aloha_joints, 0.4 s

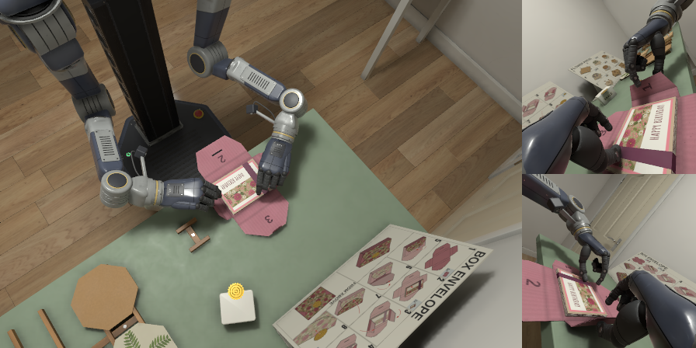R joints -4 4 18 97 66 -74 -73, 472 -92 50, 33 47 -82, 47 67 57, 17, tips 15 24 124, 15 68 125, 6 44 75, -10 41 66, -21 39 59. L joints -47 20 61 88 47 -74 -75, 520 37 33, 29 -42 -86, -50 70 -51, 13, tips 15 -27 123, 15 -68 125, 6 -43 74, -10 -40 66, -22 -39 60. Torso joints 562. Base. Camera 753 -239 985, -25 29 -92, 60 80 8
[-0.815, 0.349, 1.062, 1.527, 0.816, -1.297, -1.309, 0.14, 0.015, -0.027, 0.123, 0.015, -0.068, 0.125, 0.006, -0.043, 0.074, -0.010, -0.040, 0.066, -0.022, -0.039, 0.060, -0.077, 0.068, 0.314, 1.688, 1.157, -1.289, -1.273, 0.17, 0.015, 0.024, 0.124, 0.015, 0.068, 0.125, 0.006, 0.044, 0.075, -0.010, 0.041, 0.066, -0.021, 0.039, 0.059, 0.562, 0.000, 0.000, 0.000]

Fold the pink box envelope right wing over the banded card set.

[-0.816, 0.342, 1.066, 1.508, 0.816, -1.288, -1.325, 0.38, 0.014, -0.004, 0.126, 0.015, -0.068, 0.125, 0.006, -0.044, 0.075, -0.010, -0.040, 0.066, -0.022, -0.039, 0.060, -0.144, 0.086, 0.253, 1.732, 1.093, -1.201, -1.159, 0.15, 0.015, 0.027, 0.124, 0.015, 0.067, 0.126, 0.006, 0.044, 0.075, -0.010, 0.041, 0.065, -0.021, 0.039, 0.059, 0.561, 0.000, 0.000, 0.000]
